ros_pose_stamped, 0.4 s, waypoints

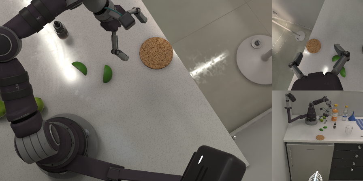R 282 -120 1078, -9 -58 -81, -98 18 -3, 92. Camera 24 -191 1719, 21 6 -98, 25 -97 0
pose: {position: {x: 0.2819, y: -0.1199, z: 1.0780}, orientation: {x: 0.606, y: -0.732, z: 0.208, w: 0.231}}
gripper: {position: 0.0920}

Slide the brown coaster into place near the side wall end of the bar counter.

pose: {position: {x: 0.3220, y: -0.1273, z: 0.9603}, orientation: {x: 0.612, y: -0.641, z: 0.321, w: 0.332}}
